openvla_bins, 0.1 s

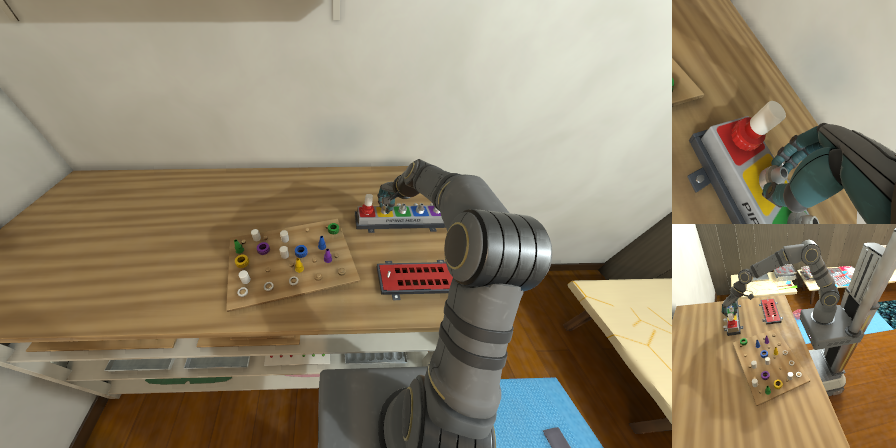R 155 -52 778, 0 68 73, -29 -70 66, 17, tips 13 24 104, 20 54 105, 5 54 105. Base. Camera 583, 0 -70 -72

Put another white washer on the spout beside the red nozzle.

128 128 128 128 128 128 60 128 128 128 128 128 128 128 128 128 128 128 128
